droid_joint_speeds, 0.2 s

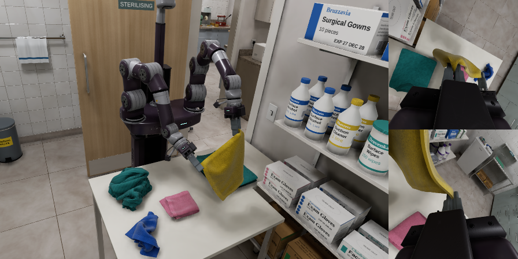R joints -14 -7 77 84 -7 -36 -44, 532 -55 1101, 84 28 -47, 54 -52 66, 4. L joints -9 1 32 81 -5 43 29, 524 126 1240, 40 0 -92, 25 -96 11, 7. Torso joints 828. Base. Camera 1291 -624 1815, -72 49 -48, 51 85 10

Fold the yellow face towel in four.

[0.01, -0.13, -0.28, 0.50, 0.30, -0.10, -0.61, 1.00, 0.05, -0.15, 0.25, -0.03, 0.07, 0.00, -0.72, 0.94, 0.004, 0.000, 0.000, 0.00]
